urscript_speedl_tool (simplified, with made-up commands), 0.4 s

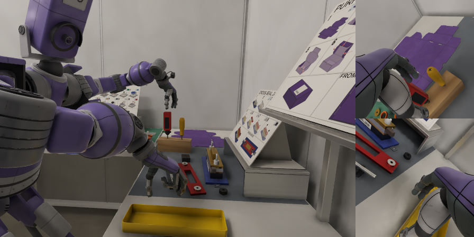R -32 313 586, -1 100 4, 98 0 21, 70, tips 15 4 124, 24 89 125, 6 89 126, -10 40 66. L -37 116 1137, 0 100 0, -45 0 -89, 58, tips 15 -10 124, 24 -83 125, 7 -83 125, -10 -40 66. Base. Camera 382, 0 16 99, 100 -2 0

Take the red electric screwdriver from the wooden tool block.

right: speedl(in_tool([0.000, 0.000, 0.000, 0.00, 0.00, 0.00]), a=5)
right: rq_move(69)
right: set_thumb([0.000, 0.000, 0.000])
right: set_index([0.000, 0.000, 0.000])
right: set_middle([0.000, 0.000, 0.000])
right: set_ring([0.000, 0.000, 0.000])
left: speedl(in_tool([-0.076, -0.099, 0.017, 0.00, 0.00, -0.65]), a=5)
left: rq_move(101)
left: set_thumb([0.000, 0.000, 0.000])
left: set_index([0.000, 0.000, 0.000])
left: set_middle([0.000, 0.000, 0.000])
left: set_ring([0.000, 0.000, 0.000])
set_base([0.000, 0.000, 0.000])
